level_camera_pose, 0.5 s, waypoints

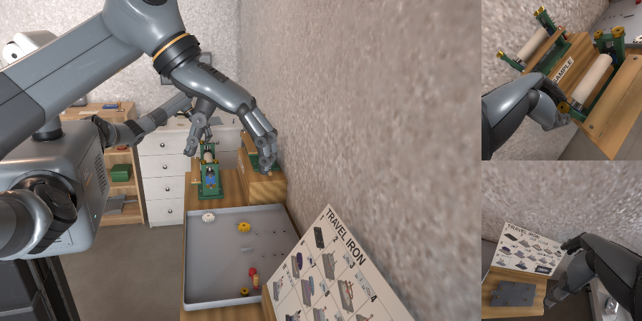R -18 185 405, 0 100 0, 98 0 -21, 96, tips 17 -13 122, 29 106 123, 6 107 125, -18 107 121. L -195 580 1411, -1 100 0, -97 -1 25, 23, tips 16 -26 123, 25 -67 125, 6 -65 124, -13 -41 57. Base. Camera 775, 0 44 90, 100 -1 0
R496546351500600500598500479096t500500500i500500500m500500500r500500500 L451645603499600500403499525023t500500500i500500500m500500500r500500500 B500500500

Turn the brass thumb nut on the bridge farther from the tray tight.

L451645603500600499433499426029t501503500i500498500m500496500r500501509
